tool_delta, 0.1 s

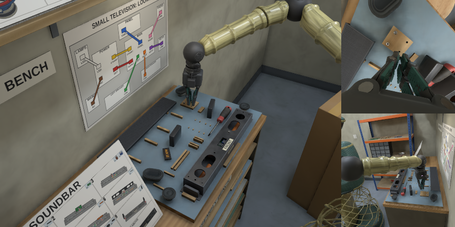R 88 817 1124, 0 100 -1, 98 0 -20, 8. Base. Camera 897, 0 62 78, 100 1 0

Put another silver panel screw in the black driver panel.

R482507496499500464492 B500500500
